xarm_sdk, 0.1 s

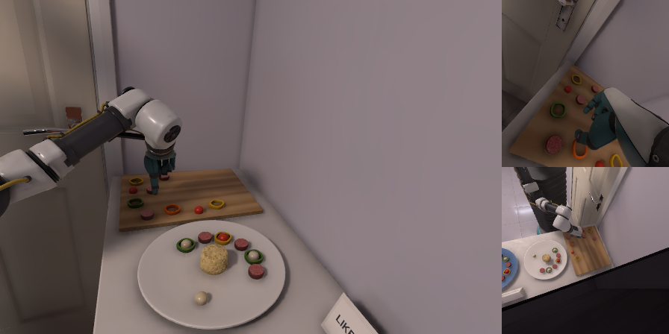R 535 -196 78, 0 0 -100, 54 84 0, 21, tips 15 22 124, 15 73 125, 6 43 74, -10 40 66, -21 39 60. Base. Camera 157 -765 432, 75 53 -39, 61 -79 11
arm.set_servo_cartesian([535.3, -196.1, 78.3, -179.9, 0.2, 147.1])
arm.set_gripper_position(189)
arm.move_thumb(14.7, 21.5, 124.1)
arm.move_index(15.1, 72.6, 125.0)
arm.move_middle(6.4, 43.3, 74.2)
arm.move_ring(-9.8, 40.2, 66.3)
arm.move_little(-21.4, 39.1, 59.9)
base.move(0.0, 0.0, 0.0)

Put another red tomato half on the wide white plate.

arm.set_servo_cartesian([534.1, -138.1, 77.8, -179.8, 0.1, 152.8])
arm.move_thumb(14.9, 21.4, 124.0)
arm.move_index(15.0, 72.9, 124.8)
arm.move_middle(6.3, 43.6, 73.8)
arm.move_little(-20.5, 39.0, 59.5)
base.move(-0.1, 0.0, 0.0)
